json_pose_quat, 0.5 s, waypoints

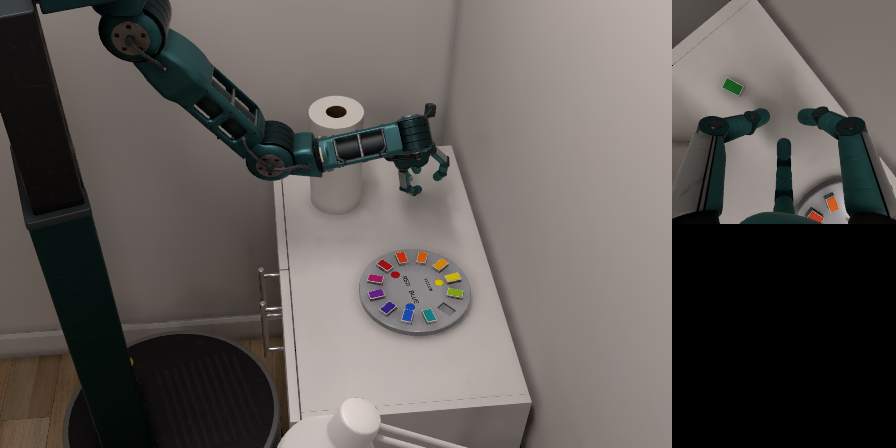R 603 -70 79, 39 12 -91, 9 -99 -9, 38, tips 0 -28 153, 24 14 152, -24 14 152. Base. Camera -79 -1288 1255, 27 67 -69, 93 -37 0
{"arm": {"position": [0.603, -0.070, 0.079], "rotation": [0.052, -0.978, -0.034, -0.201], "gripper": 0.038, "thumb": [0.000, -0.028, 0.153], "index": [0.024, 0.014, 0.152], "middle": [-0.024, 0.014, 0.152]}, "base": [0.000, 0.000, 0.000]}

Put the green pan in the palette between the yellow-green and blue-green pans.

{"arm": {"position": [0.602, -0.002, 0.060], "rotation": [0.247, -0.949, 0.165, -0.108], "gripper": 0.039, "thumb": [0.000, -0.027, 0.152]}}
